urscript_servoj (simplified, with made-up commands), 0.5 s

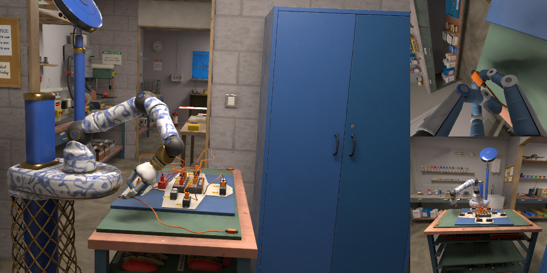R joints -16 59 -51 84 8 78 -37, 435 -219 103, -59 -33 -74, 78 0 -62, 21, tips 0 28 100, 14 2 146, -13 2 145. Torso joints 572. Base. Camera 1186 -1442 555, -34 93 -15, 93 35 4
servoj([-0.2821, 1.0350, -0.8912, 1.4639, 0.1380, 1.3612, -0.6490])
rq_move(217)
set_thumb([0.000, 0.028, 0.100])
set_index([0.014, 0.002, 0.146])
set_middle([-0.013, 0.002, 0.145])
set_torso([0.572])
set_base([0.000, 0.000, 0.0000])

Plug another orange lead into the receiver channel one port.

servoj([-0.7539, 0.9034, -1.0751, 1.6614, 0.2366, 1.3020, -0.1098])
rq_move(244)
set_index([-0.001, 0.000, 0.139])
set_middle([0.002, -0.001, 0.138])
set_base([0.000, 0.000, -0.0002])
